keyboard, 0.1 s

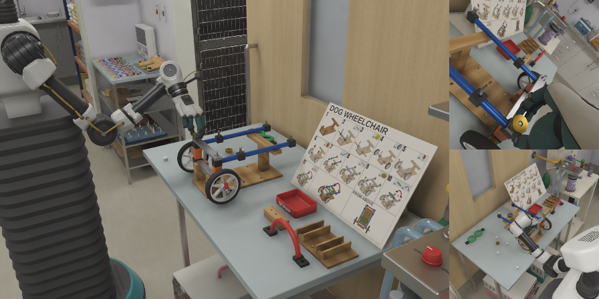R -127 561 1354, 0 100 0, 59 0 -80, 22, tips 15 28 124, 24 66 126, 6 64 124, -10 43 56, -22 42 51. Base. Camera 734, -2 42 91, 100 5 0

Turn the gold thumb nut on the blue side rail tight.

> q4 thumb 0 -3 0 index 0 2 0 middle 0 2 0
